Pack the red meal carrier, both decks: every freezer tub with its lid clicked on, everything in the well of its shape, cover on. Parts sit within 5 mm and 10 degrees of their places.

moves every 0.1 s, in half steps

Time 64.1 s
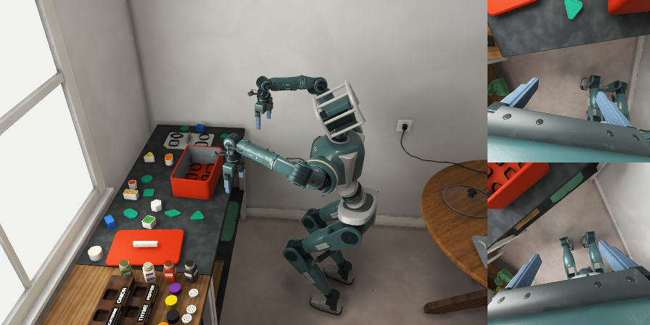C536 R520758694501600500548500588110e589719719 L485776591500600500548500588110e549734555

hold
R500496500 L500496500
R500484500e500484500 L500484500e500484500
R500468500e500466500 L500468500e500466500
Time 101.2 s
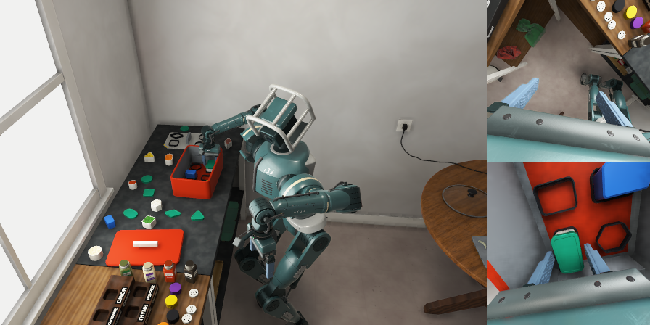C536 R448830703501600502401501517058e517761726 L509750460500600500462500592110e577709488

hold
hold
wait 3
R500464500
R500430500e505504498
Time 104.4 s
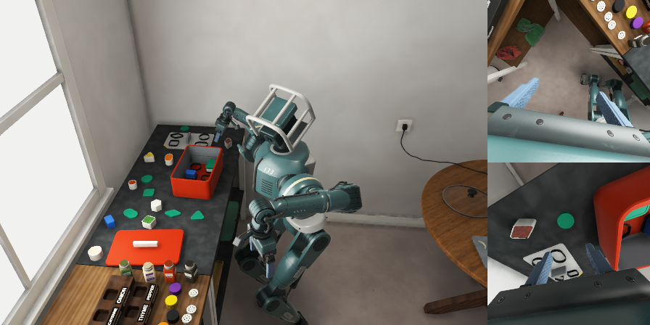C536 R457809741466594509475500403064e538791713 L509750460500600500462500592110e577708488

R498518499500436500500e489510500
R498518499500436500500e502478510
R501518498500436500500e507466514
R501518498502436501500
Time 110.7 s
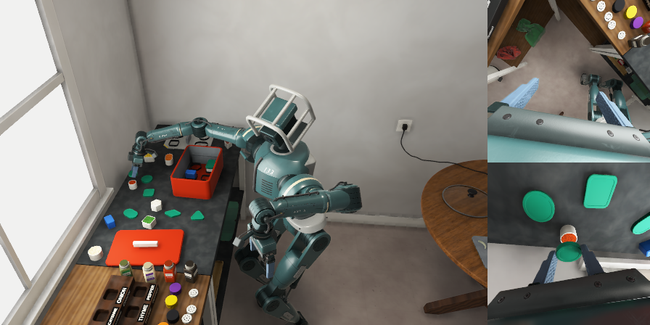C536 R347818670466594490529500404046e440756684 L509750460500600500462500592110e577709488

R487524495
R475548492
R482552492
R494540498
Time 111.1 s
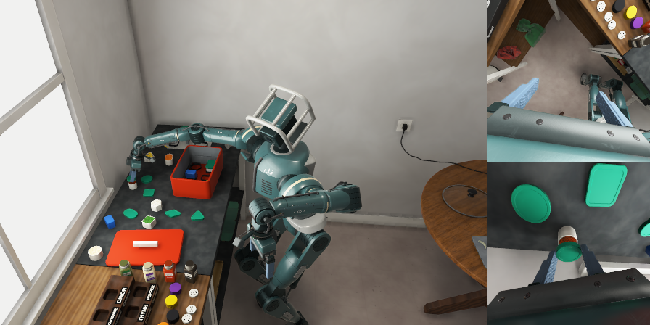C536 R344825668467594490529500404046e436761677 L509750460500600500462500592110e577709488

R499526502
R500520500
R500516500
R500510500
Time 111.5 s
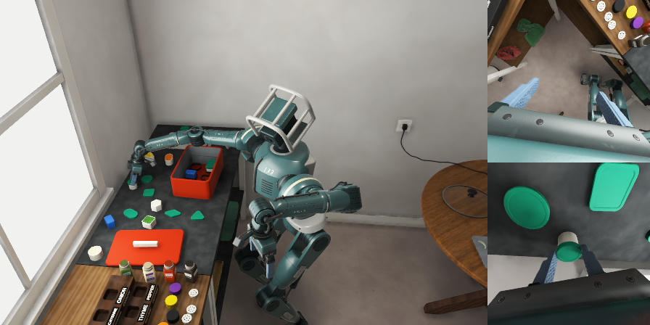C536 R344830669466594490529500404046e436764676 L509750460500600500462500592110e577709488

R500506500
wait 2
R500504500
R500502500500500500511
hold
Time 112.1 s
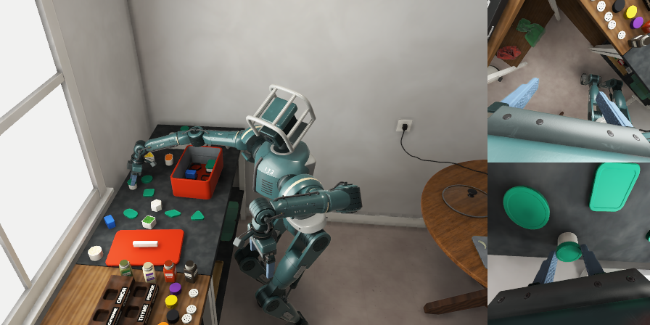C536 R344830669466594490529500404046e436764676 L509750460500600500462500592110e577709488

hold
hold
R500496500
R496484498
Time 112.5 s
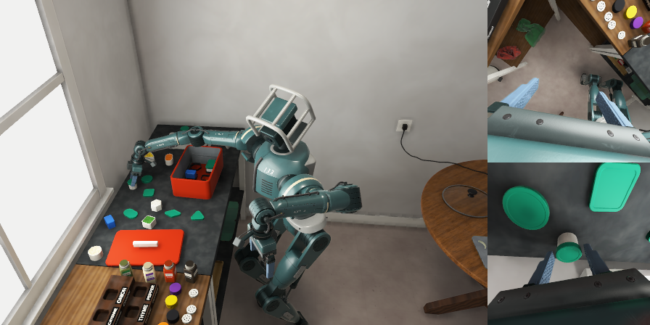C536 R344830668466594490529500404057e436764676 L509750460500600500462500592110e577709488

R494474498500500500475
R494478498
R498490499
R500500500
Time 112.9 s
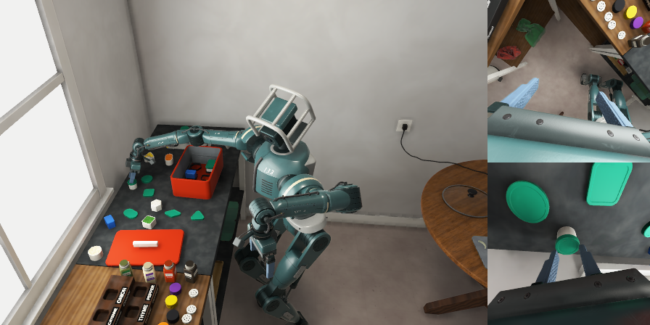C536 R343826668466594490529500404035e436763675 L509750460500600500462500592110e577709488

R499510502
R499512502
R500510500
R501508498
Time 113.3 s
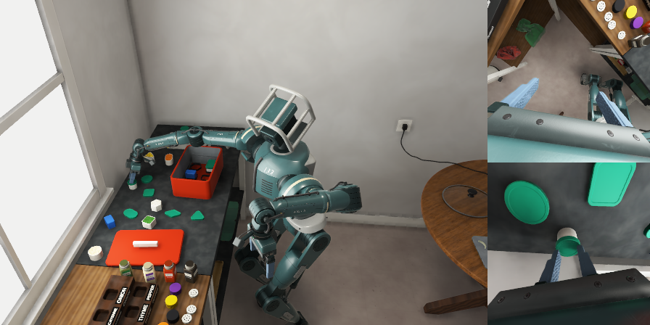C536 R343828668466593490529500404032e436764674 L509750460500600500462500592110e577709488

R501514498
R498522499
R496532498
R499532497
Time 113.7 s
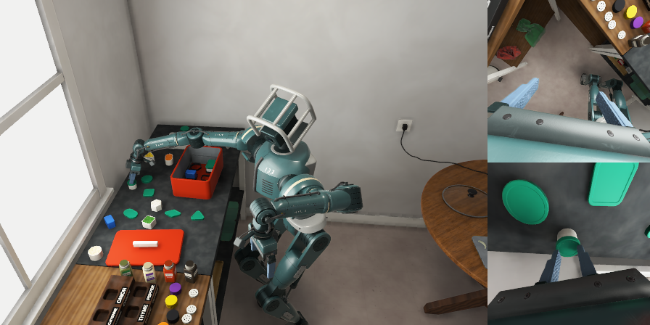C536 R342829668465593490528500404032e435765672 L509750460500600500462500592110e577708488

R501530498
hold
hold
R503512499
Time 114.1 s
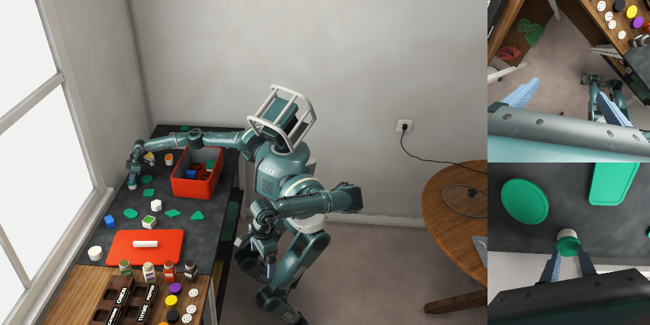C536 R342829668465593490528500404032e435765671 L510750460500600500462500592110e577709488

R506498500502498496528
R506492500
R503488499
R500494500
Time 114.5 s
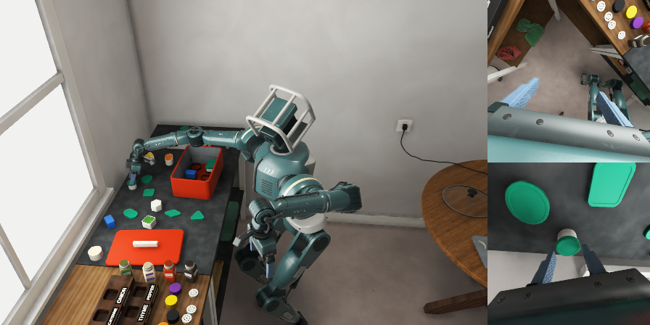C536 R343827668467594490529501404054e435763674 L509750460500600500462500592110e577709488

R500504500
R504516502
R506522500500500500460
R506520502500500500460
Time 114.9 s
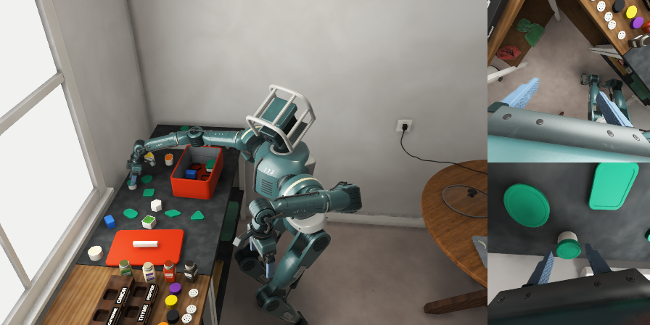C536 R344830668467594490529501404060e436764675 L509750460500600500462500592110e577709488

R502512501500500500460
R500504500500500500460
R500502500500500500490
R500502500500500500490
R500502500500500500490
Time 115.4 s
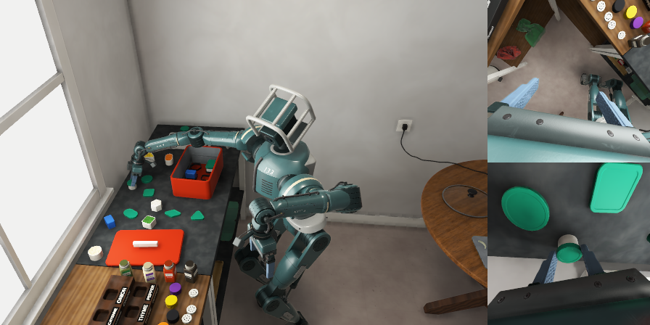C536 R344831669466594490529501404046e436765675 L509750460500600500462500592110e577709488

hold
hold
R505468498500488500500
R514430497500474500500
R536404496500464500500
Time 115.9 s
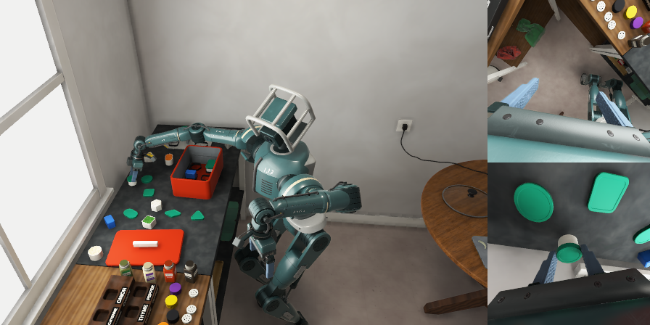C536 R346822668468594486541501409046e437761679 L509750460500600500462500592110e577709488

R562402491500458500500
R584414490500456500500
R600430488498456499500
R612446486498456499500
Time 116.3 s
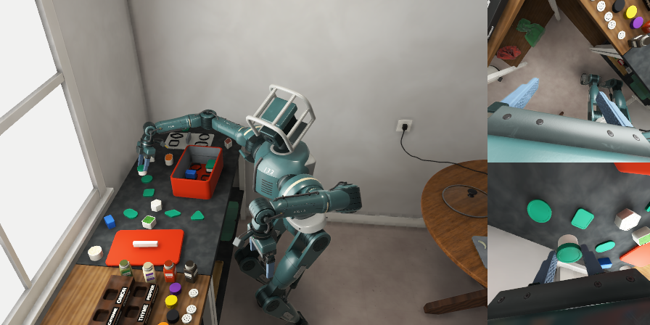C536 R365804666474594477568501427046e449753699 L509750460500600500462500592110e577709488

R619458485499456497500
R624468484499454497500
R625476485499454497500
R626482488501454498500
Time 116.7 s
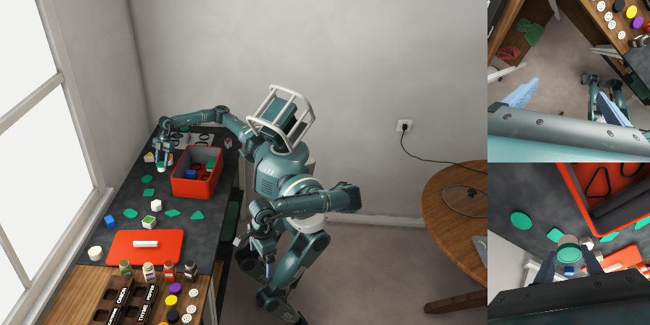C536 R392798663483594469589501454046e465754713 L509750460500600500462500592110e577709488

R628488488501456498500
R629492487499456497500
R629496487499454497500
R624500489499456497500e566522523
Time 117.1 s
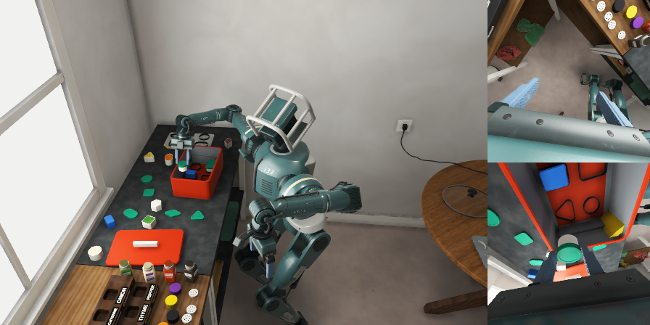C536 R420796660495594466599500485046e481758722 L509750460500600500462500592110e577709488

R615504489499460497500e563524520
R593508491499466497500e550520514
R566512493501476498500e534514508
R534510497501486498500
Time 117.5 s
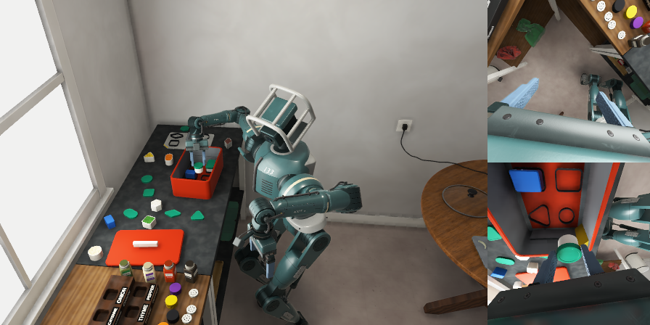C536 R438798659503594465600500507046e492762725 L509750460500600500462500592110e577708488

hold
R502500501
hold
R500506500
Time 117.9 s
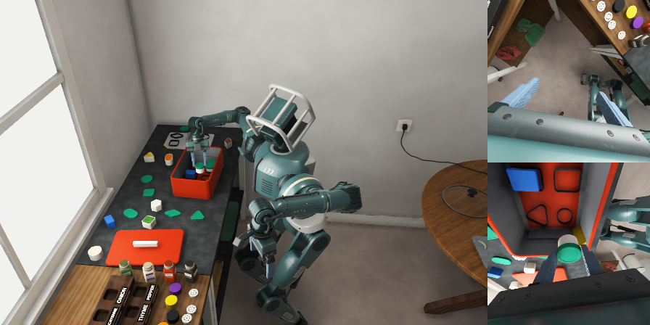C536 R438798659503594465600499508046e492763725 L509750460500600500462500592110e577708488

R498536504498502499500
R500570506
R500590504498502499500
R499592502
